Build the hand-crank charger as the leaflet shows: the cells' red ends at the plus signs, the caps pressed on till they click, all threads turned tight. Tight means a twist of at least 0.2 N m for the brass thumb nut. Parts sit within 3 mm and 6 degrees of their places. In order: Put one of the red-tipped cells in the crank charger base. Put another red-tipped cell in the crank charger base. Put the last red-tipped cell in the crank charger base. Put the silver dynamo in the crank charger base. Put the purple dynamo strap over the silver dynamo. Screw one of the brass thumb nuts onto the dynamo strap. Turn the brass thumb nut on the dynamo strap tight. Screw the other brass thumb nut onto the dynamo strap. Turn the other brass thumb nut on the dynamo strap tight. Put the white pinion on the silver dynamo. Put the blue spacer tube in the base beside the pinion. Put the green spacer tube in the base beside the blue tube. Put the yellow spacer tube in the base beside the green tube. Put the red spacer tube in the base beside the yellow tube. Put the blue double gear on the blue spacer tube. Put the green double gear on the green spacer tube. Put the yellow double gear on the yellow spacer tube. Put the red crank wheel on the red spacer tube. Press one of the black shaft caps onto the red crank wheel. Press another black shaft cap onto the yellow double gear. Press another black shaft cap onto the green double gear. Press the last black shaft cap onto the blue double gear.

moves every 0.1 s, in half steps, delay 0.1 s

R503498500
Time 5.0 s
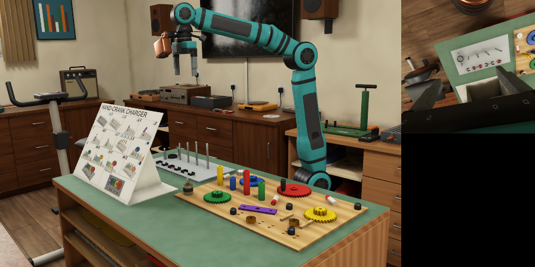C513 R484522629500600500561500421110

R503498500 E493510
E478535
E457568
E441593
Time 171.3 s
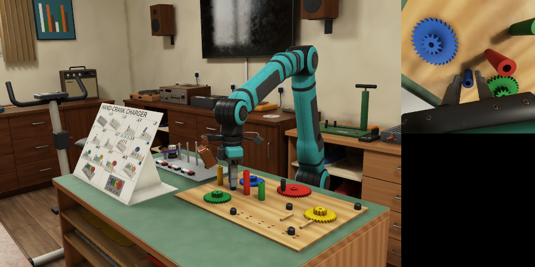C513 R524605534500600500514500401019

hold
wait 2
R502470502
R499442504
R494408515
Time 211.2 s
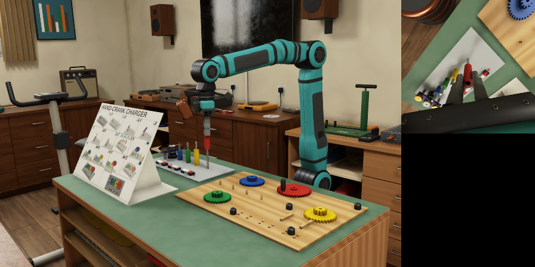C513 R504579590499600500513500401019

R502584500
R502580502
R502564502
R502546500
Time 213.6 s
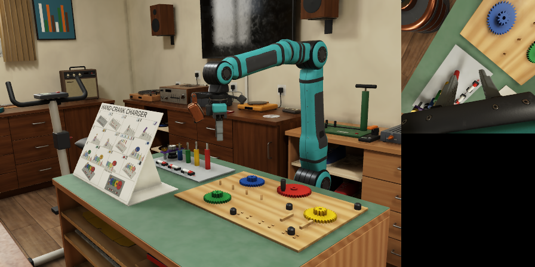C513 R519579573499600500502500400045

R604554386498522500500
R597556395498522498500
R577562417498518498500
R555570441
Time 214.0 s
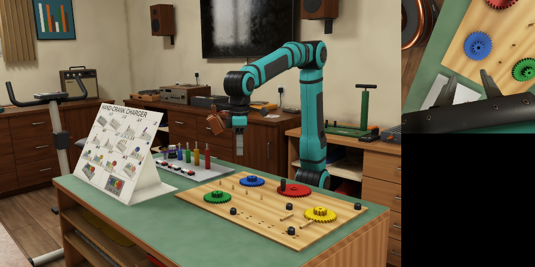C513 R535588554499600500489500401049

R532568468
R516554486
R508530497
R502514500
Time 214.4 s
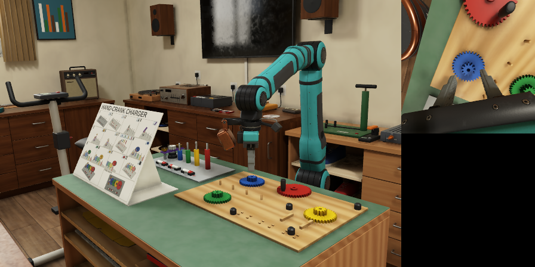C513 R541598548500600500486500401049

hold
R500500502500502500500
R500498502
hold
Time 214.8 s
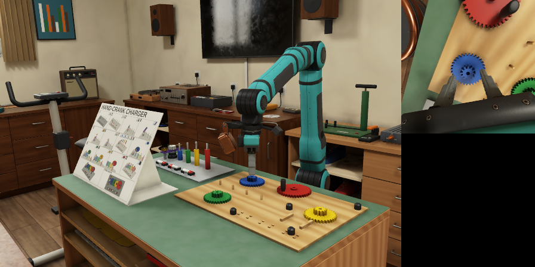C513 R541600548500600500485500401049

hold
R500514502
R500530502
R500540502
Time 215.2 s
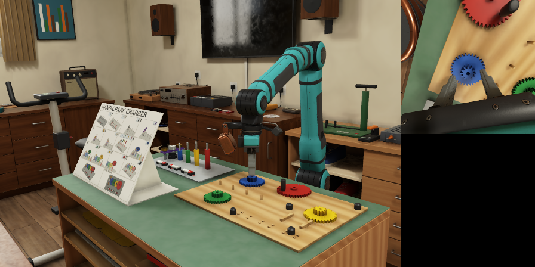C513 R541601548500600500485500401049

R500536502
R501522504
hold
hold
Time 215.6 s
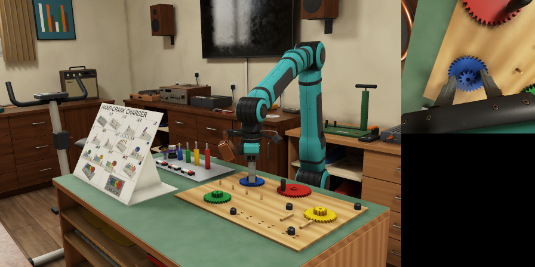C513 R541606548500600500485500401049

hold
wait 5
R500498502498500500460
R500498502498500500460
R500498502500500500460
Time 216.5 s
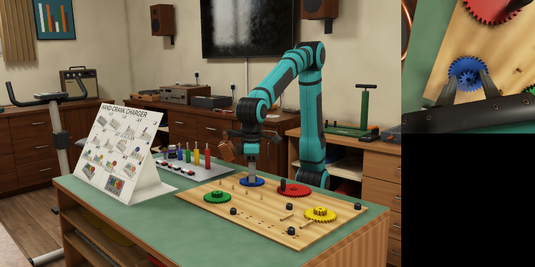C513 R541607548500600500485500401033

R500498502500500500490
R500498502500500500490
R500498502500500500490
hold
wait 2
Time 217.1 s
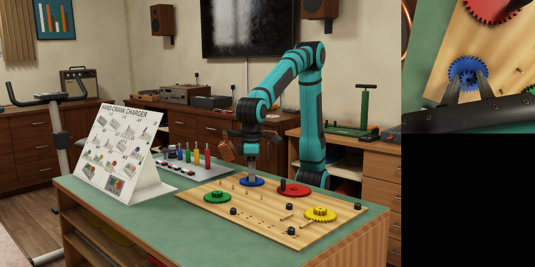C513 R541607548500600500485500401033

hold
R487480518
R471460537
R447430563
R432408581
R420394595
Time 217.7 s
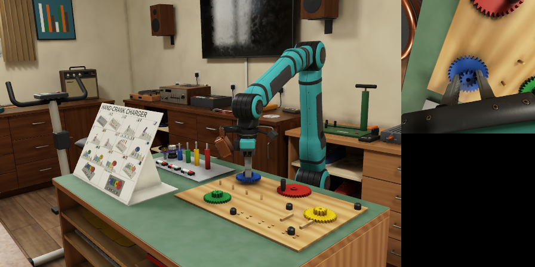C513 R536600554500600500485500401033

R415388602
R411386605
R410388609
R405404616
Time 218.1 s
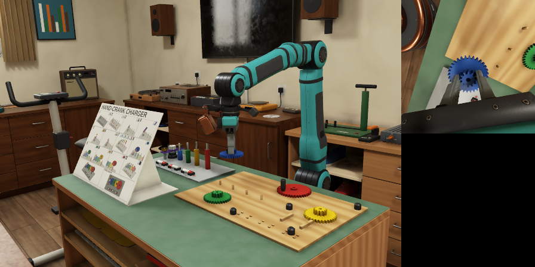C513 R522582570500600500485500401033

R398426623
R390454628
R385476633
R383494635
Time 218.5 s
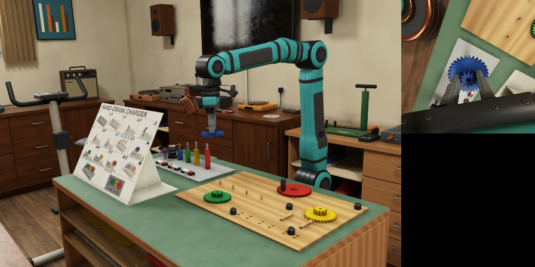C513 R505571590500600499485499401033

R383504635
R385516635
R392528628
R413552605
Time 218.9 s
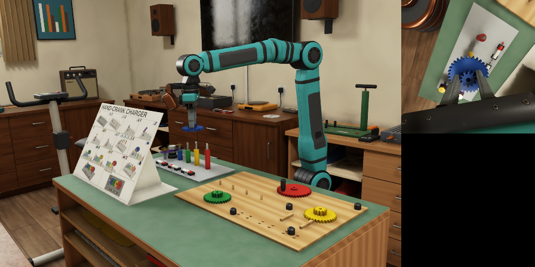C513 R486572611501600499485499401033

R437570575
R466574542
R483562521
R497538507
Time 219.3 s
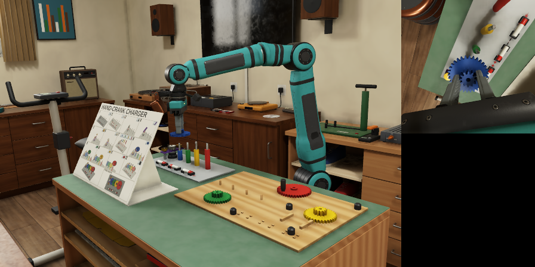C513 R475583623500600500485500401033

R500516502
R502504500
hold
hold
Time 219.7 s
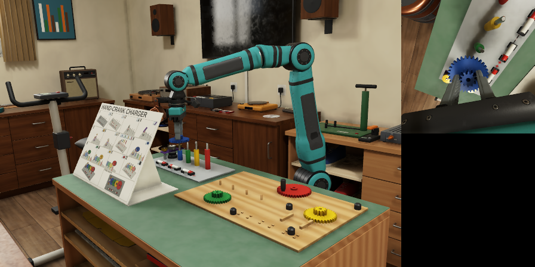C513 R475586624500600500485500401033

hold
hold
R504498497
hold
hold
R504496499
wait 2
R502498500
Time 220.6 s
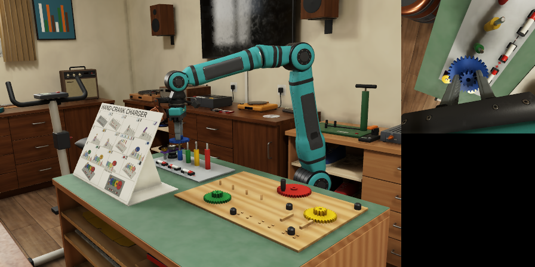C513 R475586624500600500485500401033

R502500500
R502502498
R502506500
R502508500
R502510500
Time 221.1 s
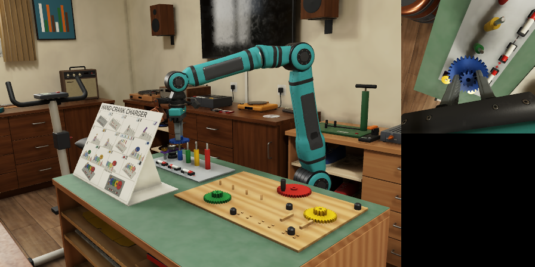C513 R475587624500600500485500401033

R502510500
R502510500
R502510500
R502510500
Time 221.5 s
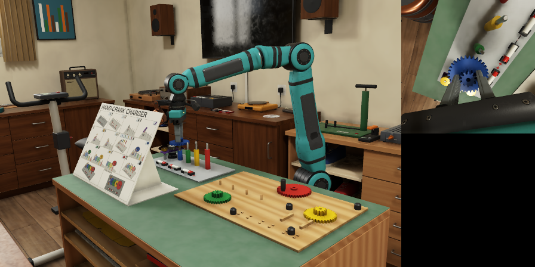C513 R475589624500600500485500401033

R502512500
R502512500
R502510500
R502510500
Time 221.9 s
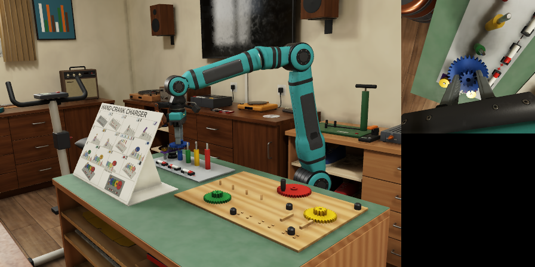C513 R475592624500600500485500401033

R502510500
R504510499
R502510500
R502510500
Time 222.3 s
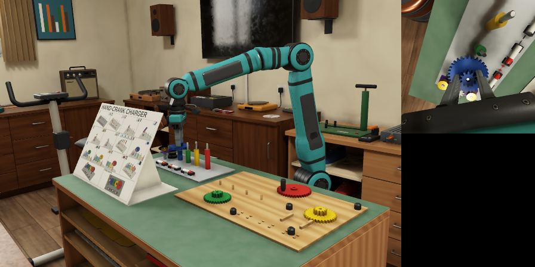C513 R475594624500600500485500401033

R502510500
R502510500
R504508499
hold
